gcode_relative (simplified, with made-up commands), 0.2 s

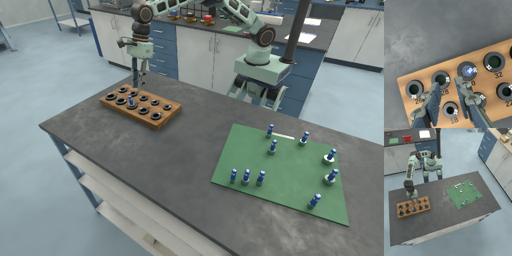R 707 -229 160, 28 1 -96, 7 -100 1, 27. Base. Camera 1169 498 617, -57 -50 -65, -66 75 -1

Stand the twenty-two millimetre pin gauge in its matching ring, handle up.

G91 G1 X-18.3 Y42.8 Z-2.3 A0.0 B0.2 C0.0 S27.2
